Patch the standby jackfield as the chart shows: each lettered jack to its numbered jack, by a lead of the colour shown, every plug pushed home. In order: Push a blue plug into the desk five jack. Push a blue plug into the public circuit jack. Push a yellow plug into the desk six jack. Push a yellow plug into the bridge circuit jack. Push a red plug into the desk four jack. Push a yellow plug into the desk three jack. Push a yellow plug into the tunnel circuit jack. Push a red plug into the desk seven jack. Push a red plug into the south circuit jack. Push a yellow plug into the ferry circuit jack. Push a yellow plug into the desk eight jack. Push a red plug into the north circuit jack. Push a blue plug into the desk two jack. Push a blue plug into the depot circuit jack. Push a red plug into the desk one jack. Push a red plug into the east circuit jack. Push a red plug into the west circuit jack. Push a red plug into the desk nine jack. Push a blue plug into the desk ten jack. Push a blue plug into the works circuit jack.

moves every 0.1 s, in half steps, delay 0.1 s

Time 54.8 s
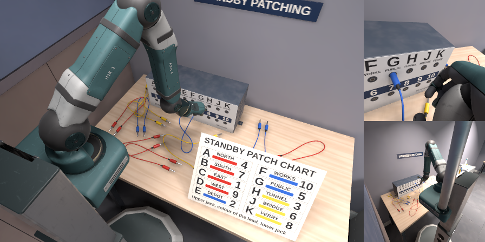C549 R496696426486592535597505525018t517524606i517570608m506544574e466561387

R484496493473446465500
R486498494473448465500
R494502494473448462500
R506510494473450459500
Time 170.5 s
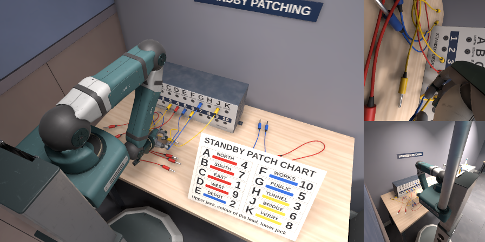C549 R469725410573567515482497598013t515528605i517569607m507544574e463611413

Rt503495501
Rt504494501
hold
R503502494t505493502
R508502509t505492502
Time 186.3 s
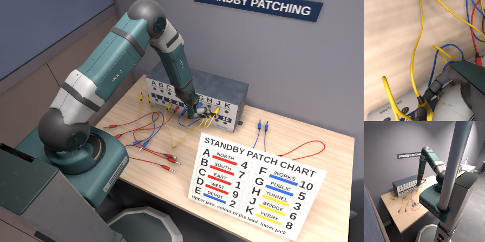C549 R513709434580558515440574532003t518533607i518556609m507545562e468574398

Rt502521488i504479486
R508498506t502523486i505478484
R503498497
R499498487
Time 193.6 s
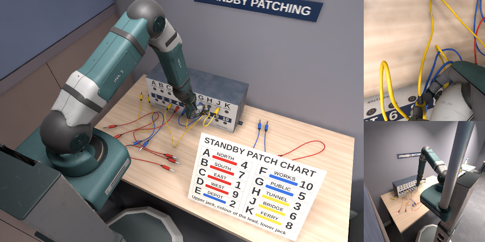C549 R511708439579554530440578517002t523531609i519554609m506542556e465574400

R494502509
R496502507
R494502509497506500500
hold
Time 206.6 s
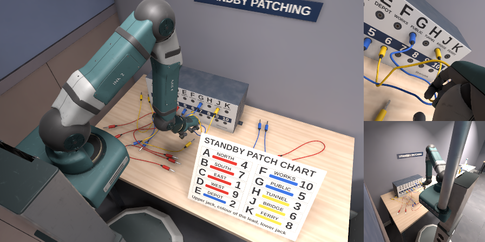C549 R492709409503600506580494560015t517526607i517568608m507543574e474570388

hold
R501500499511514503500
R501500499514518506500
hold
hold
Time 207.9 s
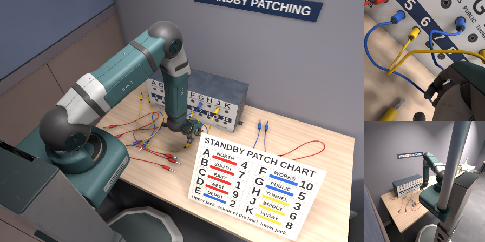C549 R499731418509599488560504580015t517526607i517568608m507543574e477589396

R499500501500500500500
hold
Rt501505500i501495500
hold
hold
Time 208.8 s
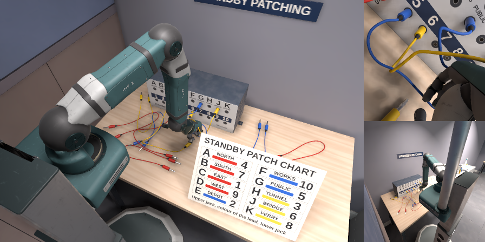C549 R499732419510599487558505581006t518531607i518560608m507543574e477590397

Rt500503500i501495500
Rt500504500i501495500
Ri501495500
Rt499503500i500495500
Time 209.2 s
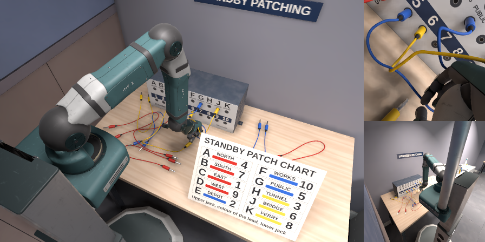C549 R499732419510599487558505581000t518534606i519555608m507543574e477590397

Rt499503500i500495499
Rt500503500i500496499
Rt500504500
Rt500505500
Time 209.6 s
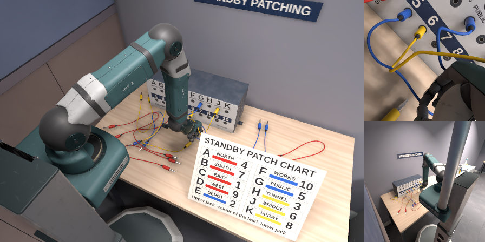C549 R499732419510599487558505581000t517538607i519550608m507543574e477590397

Rt500505500
R500502500t501506499
R500514500t501506499
R500528500t501506499
R499536501t501507499
R499534501t501503498i501497498
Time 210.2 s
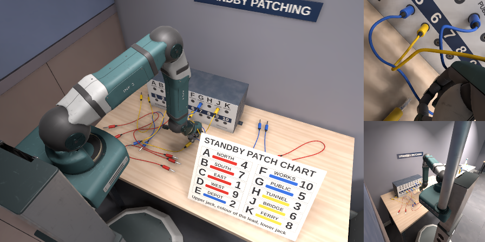C549 R499735419510599487558505581000t517541608i519551609m507543574e478593397

R500530500t501507495i501493495m500500498
R500524500t502510492i502489492m500500497
Rt503513491i503488491m500500497
R496508499t502513492m500500497
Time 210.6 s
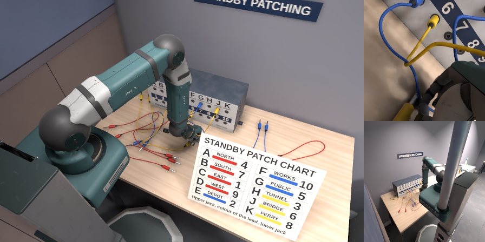C549 R499741419510599488558504581000t517542607i519551608m507543572e479599398

R483508506499496501500i502488493m500500497
R469506514499492501500m500500497
R462508519499490501500m500500497
R459508519499488501500m500500497
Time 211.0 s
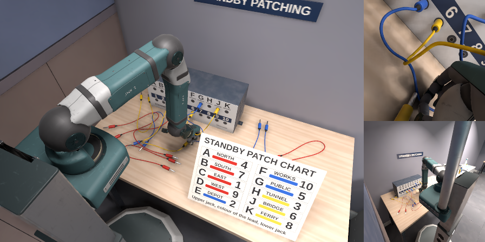C549 R497741421510599488556504583000t517542607i519551608m507543569e477599400

R458508517497488500500m500500497
R456508513500488500500m500500497
R453508510500488500500m500500497
R453502507499490501500m500501498
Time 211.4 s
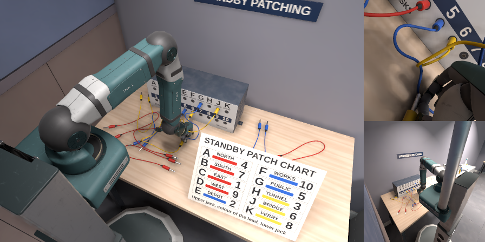C549 R489741425511599489549504587000t517542607i519551608m507544565e472599404

R465480505499492501500
R479458502i502488492m500501499
R492444500
R497448500499498501500
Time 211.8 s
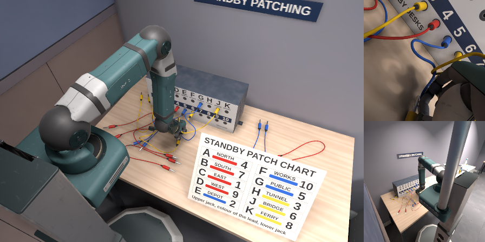C549 R482737426512599490545504589000t517542607i520551608m507544563e468595407

R499468501
hold
R500500500500500500500
hold
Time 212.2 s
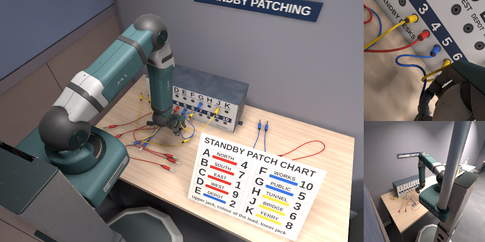C549 R481729426511599489544505590000t517542607i520551608m507545563e467587405

hold
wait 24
R490486496503492491500t502511493i502490493m500500501
R479472490507482482500t501501498i500501497m500499504
R467456482512474467500t500488499i498514499m499501507
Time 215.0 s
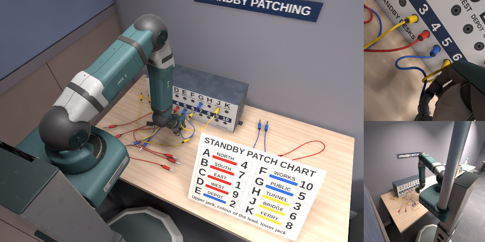C549 R481729426514599490542503591000t517542607i520551608m507545563e467587405

R469450472515468456500t500483500i498519500m499499510
R502458458514474446500t500484500i498519501
R542472446509482439500t500490501i498514500m500499504
R576488443502492435500t500496500i499504500m500500502
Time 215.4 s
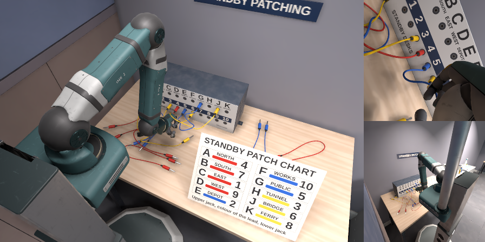C549 R478719420543590505521485597013t517528606i517568608m506544572e466588406

R593504454495496439500i500499500
R585530497483494461500
R570550538473488482500i500498500
R548548551475488495500i500499500
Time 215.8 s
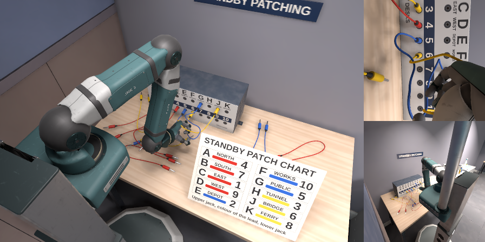C549 R496719413574567505508483598019t517524606i517571608m506544574e477601401

R529536542482492502500
R511518523492496503500
hold
R499500501
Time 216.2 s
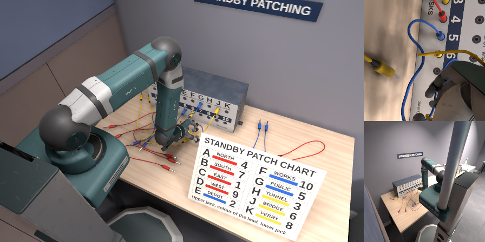C549 R503727422575566501501496600019t517524606i517571607m506544574e476602402

hold
R503500500
R511500497500502500500
R521500493500504500500
R516500493500504500500
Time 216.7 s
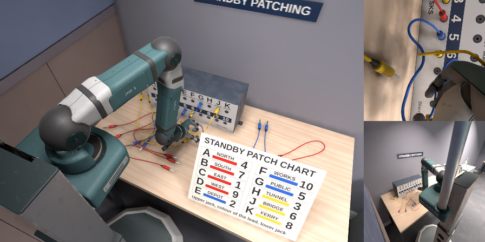C549 R504727422575566501502496600019t517524606i517570607m506544574e476602401

hold
hold
hold
R482510502500496500500
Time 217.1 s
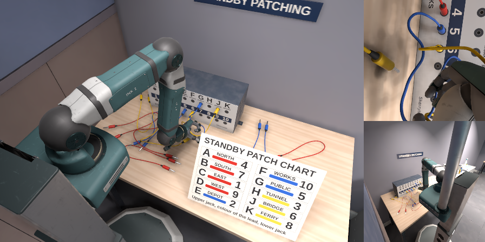C549 R506727421575566500504496600019t517524606i517570607m506544574e477602400

R459520502500492500500
R438530503500488500500
R428538502500486500500
R439540502500488500500
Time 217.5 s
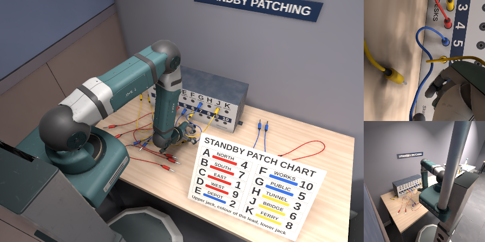C549 R498731421575566503498496600019t517524606i517570607m506544574e474607404

R459540502500492500500
R482536502
R493530501
R496518501
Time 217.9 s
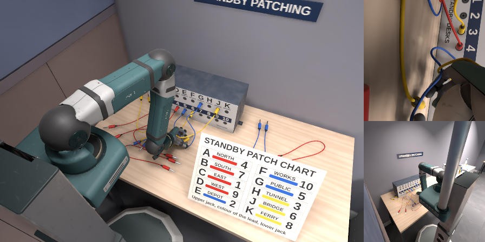C549 R490739422574566508492496600019t517524606i517571607m506544574e471617407

Rt501499501
hold
Rt504498501
Rt504498502
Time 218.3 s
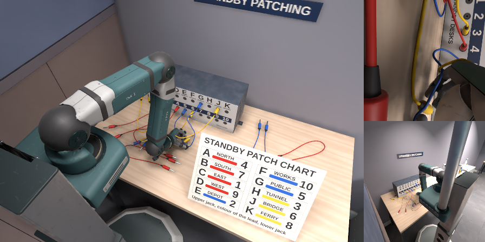C549 R489741422574567508492496600018t514524605i517571607m506544574e470618407

Rt505498502
hold
Rt504503501i501495500
Rt503504501
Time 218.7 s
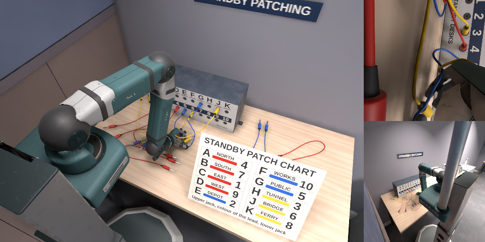C549 R489740422574567508492496600018t515524606i517571607m506544574e470618407

hold
R499506501t503501501i501495500
Rt503498500i501495500
hold
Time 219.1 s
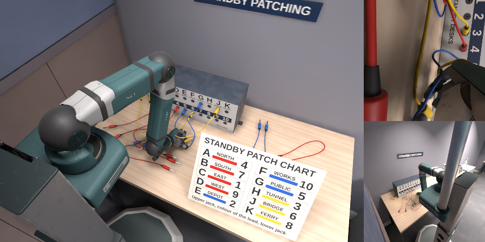C549 R489741421574567508492497600015t514525606i517566608m506544574e470618407

Ri501495500
Ri500495500
hold
Ri500495500
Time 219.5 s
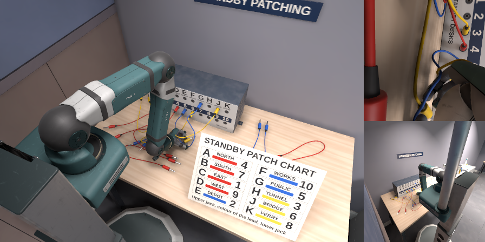C549 R489740422574567508492496600014t514524605i518562608m506544574e470618407

Ri501495500
Ri501495500
Ri501494500
Rt502499501
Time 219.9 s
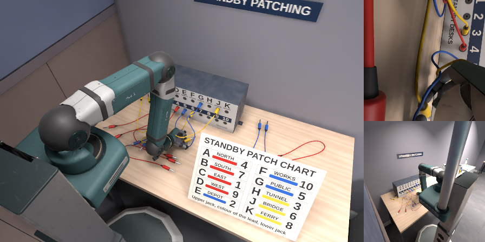C549 R489740422574567508492496600013t515523605i518559608m506543574e470618407

Ri501494499
Ri501494499
Ri501494499
Ri501494499
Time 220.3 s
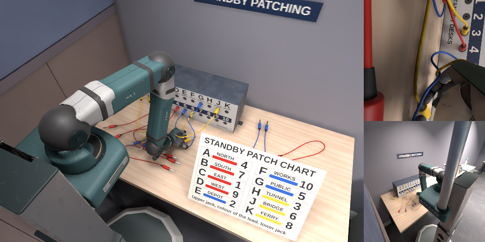C549 R489740422574567508492496600012t515523606i519556609m506543574e470618407

hold
Ri501495499
Ri501495499
Rt502501500i500498499
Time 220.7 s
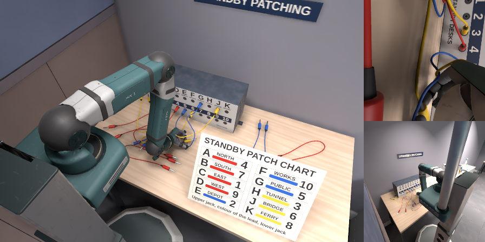C549 R489740422574567508492496600011t515523606i519553608m506543574e470618407

Rt502504500i500496498m500500498
Rt502505499i500495497m500500497
Rm500500497
Rt502504499i501495497m500500497
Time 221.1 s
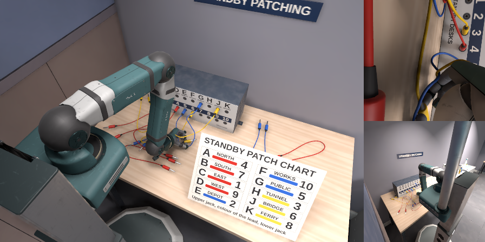C549 R489740422574567508492496600008t515525606i519552607m506544573e470618407

Ri501494498m500500497
Rm500500497
Rt502504498i501493497m500500497
Rm500500497
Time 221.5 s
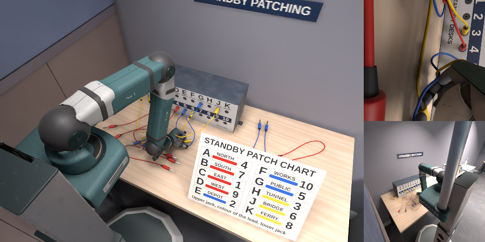C549 R489740422574567508492496600006t515527607i519552608m506544569e470618407

hold
Rt502504498m500500497
hold
hold
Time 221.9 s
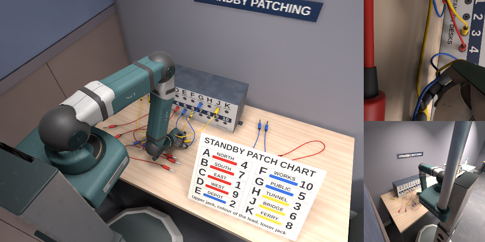C549 R489740422574567508492496600006t515527607i519552608m506544566e470618407

Rm500501498
hold
hold
hold
R500506500i501494497
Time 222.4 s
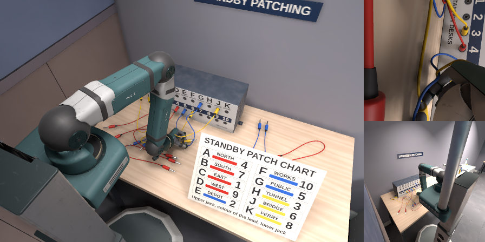C549 R489740422574567508492496600006t515528607i519552608m506545563e470618407

R500504500t502502498i500502498m500499505
Rt502501499i499510499m500499509
R500500500i498513500m500500507
R501482501500500500500t502500500i498512500m500500503
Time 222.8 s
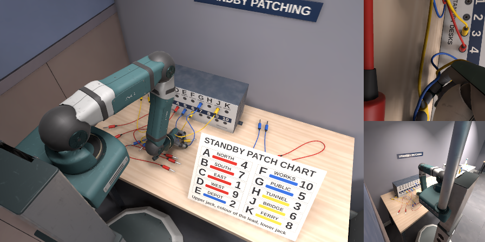C549 R489740422574567508492496600006t515529606i519556607m506544567e470618407

R503462503t503499500i499509500m500500502
R504450504t501500500i499504500m500500502
R503452503i500499500m500500504
R501472501
